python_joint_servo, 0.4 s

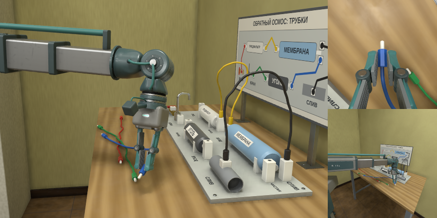R joints 70 87 114 128 -17 -90 -78, 218 -670 919, -29 -5 -95, -14 99 -1, 13. Torso joints 688. Base. Camera -339 -1092 1209, 81 54 -22, 55 -83 1
arm.servo_j([1.228, 1.512, 0.114, 0.128, -0.297, -1.571, -1.355])
arm.gripper.move(0.013)
torso.move(0.688)
base.move(0.000, 0.000, 0.000)

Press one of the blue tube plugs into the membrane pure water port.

arm.servo_j([1.277, 1.541, 0.124, 0.137, -0.095, -1.583, -1.103])
arm.gripper.move(0.000)
